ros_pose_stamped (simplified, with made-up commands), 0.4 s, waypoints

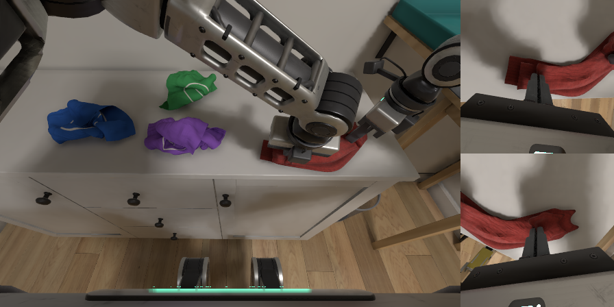R 415 -299 827, 15 14 -98, 66 -75 0, 3. L 369 -136 828, 36 -8 -93, -22 -98 0, 3. Base. Head 0 54. Camera 113 0 1175, 58 0 -81, 0 -100 0
right_pose: {position: {x: 0.4145, y: -0.2991, z: 0.8266}, orientation: {x: -0.930, y: -0.352, z: -0.098, w: 0.039}}
right_gripper: {position: 0.0025}
left_pose: {position: {x: 0.3691, y: -0.1356, z: 0.8281}, orientation: {x: 0.976, y: -0.107, z: 0.188, w: 0.021}}
left_gripper: {position: 0.0028}
base: {forward: 0.0000, left: 0.0000, turn_left: 0.000}
head: {pan: 0.000, tilt: 0.948}

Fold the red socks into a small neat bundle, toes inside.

right_pose: {position: {x: 0.4144, y: -0.2992, z: 0.8274}, orientation: {x: -0.931, y: -0.349, z: -0.096, w: 0.038}}
right_gripper: {position: 0.0175}
left_pose: {position: {x: 0.3694, y: -0.1357, z: 0.8291}, orientation: {x: 0.975, y: -0.112, z: 0.189, w: 0.020}}
left_gripper: {position: 0.0178}
head: {pan: 0.011, tilt: 0.937}
